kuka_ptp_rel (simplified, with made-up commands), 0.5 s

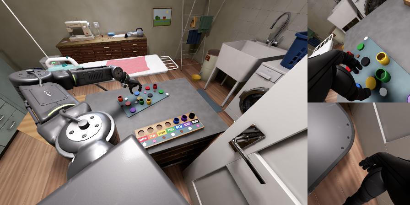R joints 1 15 -109 23 -34 -18 140, 42 -261 355, -48 -8 -87, 87 -2 -48, 81, tips 13 -10 103, 18 89 104, 3 90 105, -11 90 102, -24 88 86. L joints 84 108 -100 103 98 -38 -16, 373 545 898, 0 0 -100, -100 9 0, 41, tips 13 -13 104, 20 -67 105, 5 -66 105, -8 -34 56, -18 -33 49. Torso joints 691. Base. Head 48 47. Camera 104 61 1362, 46 51 -73, 74 -67 0

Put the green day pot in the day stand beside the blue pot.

R: PTP_REL {A1 -0.03, A2 -0.02, A3 0.12, A4 -0.07, A5 -0.18, A6 0.05, A7 0.07}
L: PTP_REL {A1 -3.31, A2 -3.97, A3 -3.59, A4 0.26, A5 -6.75, A6 7.28, A7 8.46}
L: GRIP(41.5)
